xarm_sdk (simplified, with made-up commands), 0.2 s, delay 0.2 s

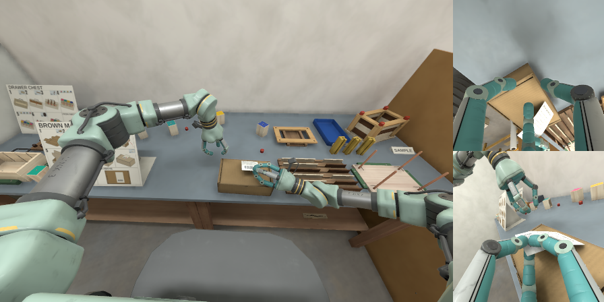R 501 -99 135, 43 90 0, 54 -26 -80, 2, tips 0 -9 145, 8 4 145, -7 6 146. L 591 69 153, 10 -14 -98, 99 -2 10, 44, tips 0 30 146, 26 -15 146, -26 -15 146. Base. Head 3 45. Camera 108 3 631, 71 4 -71, 5 -100 0
right.set_servo_cartesian([501.0, -99.0, 134.6, -90.3, -36.6, -25.4])
right.set_gripper_position(13)
right.move_thumb(0.0, -9.1, 145.1)
right.move_index(8.4, 3.8, 145.0)
right.move_middle(-6.9, 5.5, 145.7)
left.set_servo_cartesian([591.0, 69.3, 153.4, 174.0, 8.0, 87.7])
left.set_gripper_position(262)
left.move_thumb(0.0, 29.9, 146.5)
left.move_index(25.9, -15.2, 146.3)
left.move_middle(-25.9, -14.8, 146.0)
base.move(0.0, 0.0, 0.0)
head.move(2.9, 44.7)

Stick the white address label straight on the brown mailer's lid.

right.set_servo_cartesian([498.9, -99.4, 118.5, -97.0, -20.5, -22.2])
right.set_gripper_position(2)
right.move_thumb(0.0, -8.4, 144.8)
right.move_index(7.3, 3.7, 144.6)
right.move_middle(-4.4, 3.4, 144.6)
left.set_servo_cartesian([590.9, 69.3, 153.5, 174.0, 8.0, 87.7])
left.set_gripper_position(264)
left.move_thumb(0.0, 30.0, 146.5)
left.move_index(26.3, -15.2, 146.4)
left.move_middle(-26.1, -14.9, 146.1)
base.move(-0.1, -0.1, 0.0)
head.move(2.8, 44.8)
